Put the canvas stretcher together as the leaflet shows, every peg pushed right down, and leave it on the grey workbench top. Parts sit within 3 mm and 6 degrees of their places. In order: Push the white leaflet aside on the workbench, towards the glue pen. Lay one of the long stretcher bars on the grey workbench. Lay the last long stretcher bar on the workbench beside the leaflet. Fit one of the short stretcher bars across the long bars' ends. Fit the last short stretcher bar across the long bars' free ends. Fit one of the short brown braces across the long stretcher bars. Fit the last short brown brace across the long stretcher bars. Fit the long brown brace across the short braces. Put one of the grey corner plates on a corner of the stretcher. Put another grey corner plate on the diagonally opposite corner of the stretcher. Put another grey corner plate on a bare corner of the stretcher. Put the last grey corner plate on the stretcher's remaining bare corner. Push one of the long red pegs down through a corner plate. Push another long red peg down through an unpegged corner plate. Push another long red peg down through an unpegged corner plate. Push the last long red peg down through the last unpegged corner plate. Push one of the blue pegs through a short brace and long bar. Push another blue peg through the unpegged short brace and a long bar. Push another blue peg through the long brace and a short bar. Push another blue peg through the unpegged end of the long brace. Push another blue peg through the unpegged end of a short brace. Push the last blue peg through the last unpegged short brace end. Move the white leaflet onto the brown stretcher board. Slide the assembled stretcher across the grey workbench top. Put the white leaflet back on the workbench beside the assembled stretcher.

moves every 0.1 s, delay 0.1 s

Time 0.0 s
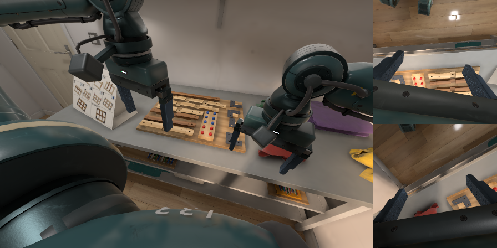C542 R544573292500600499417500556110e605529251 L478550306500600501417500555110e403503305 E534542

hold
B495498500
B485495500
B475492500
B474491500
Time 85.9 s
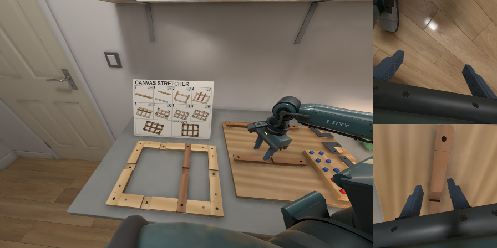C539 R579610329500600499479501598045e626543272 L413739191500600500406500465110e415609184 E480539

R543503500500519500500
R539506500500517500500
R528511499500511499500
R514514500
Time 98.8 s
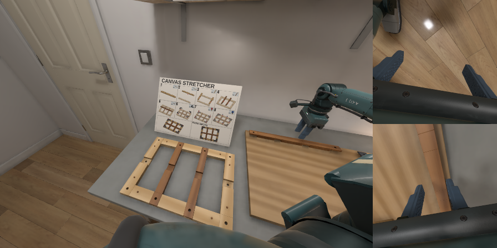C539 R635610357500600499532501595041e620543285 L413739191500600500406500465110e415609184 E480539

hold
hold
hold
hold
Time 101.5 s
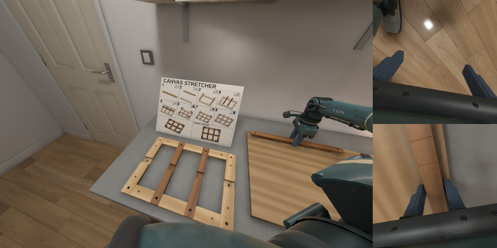C539 R635624357500600499531501595031e618546289 L413739191500600500406500465110e415609184 E480539

hold
hold
R500498500
R500487500
R497475498
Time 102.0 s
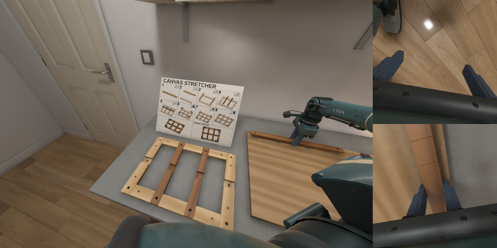C539 R635623357500600499531501595029e618546288 L413739191500600500406500465110e415609184 E480539

R486472487
R474476476
R466485468
R461493465
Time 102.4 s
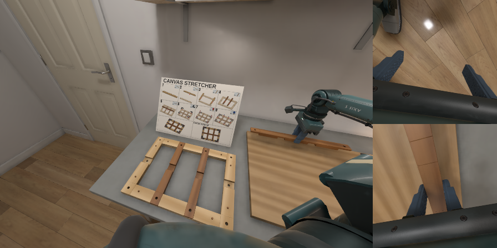C539 R627612351501600500531500595029e623543279 L413739191500600500406500465110e415609184 E480539

R458499466
R455500468
R452501473e504501486
R450500478e502502495
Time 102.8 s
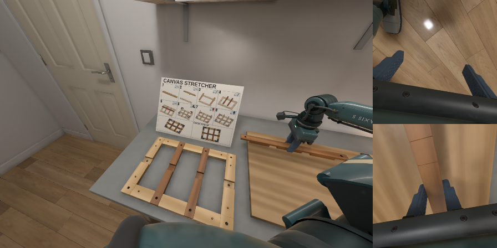C539 R609612337501600499531500595029e627541267 L413739191500600500406500465110e415609184 E480539

R448500483e499501504
R447500487e497500512
R446501490e495501520
R446501491
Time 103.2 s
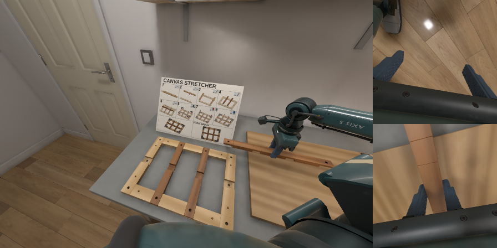C539 R587611330501600499531501595029e627542268 L413738191500600500406500465110e415609183 E480539

R446500492498500501500
R446500492497500502500
R447500492
R446500492499500500500e479502540
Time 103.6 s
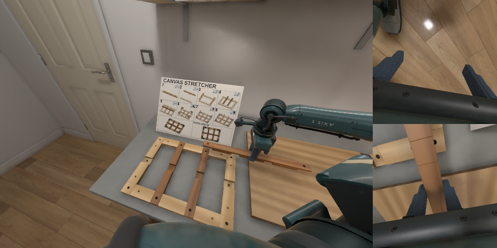C539 R564612327499600496531504595029e622543280 L413738191500600500406500465110e415609183 E480539

R446500493e474500542
R446499494
R446500493500500501500
R447500492
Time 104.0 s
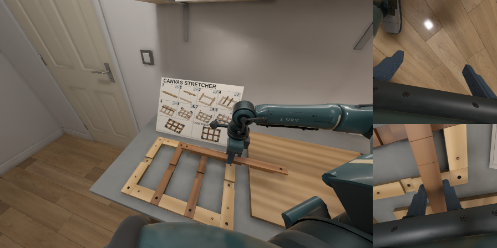C539 R541612324500600496531504595029e612544298 L413739191500600500406500465110e415609184 E480539

R447500493
R447500493e455501533
R447502493
R448505493
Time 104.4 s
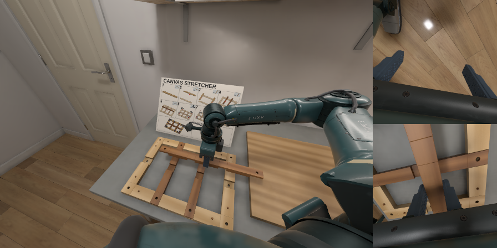C539 R518612321500600496531504595029e594546313 L413739191500600500406500466110e415609184 E480539

R455512494
R464519495
R479522497
R492521499
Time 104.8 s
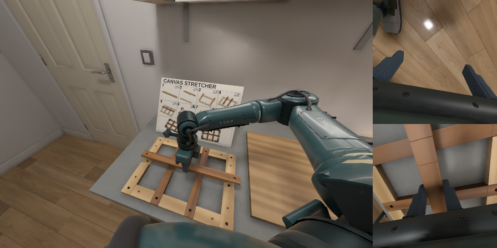C539 R500619318500600496531504595029e575550322 L413739191500600500406500465110e415609184 E480539

R499512500
R500504500
hold
hold
R501500501502500499500
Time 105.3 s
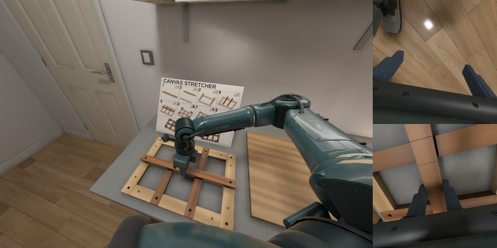C539 R499623318500600496531504595029e573553323 L413739191500600500406500465110e415609184 E480539

R501501502504500499500
R500503502
R500505501500499500500
R500506499496500501500
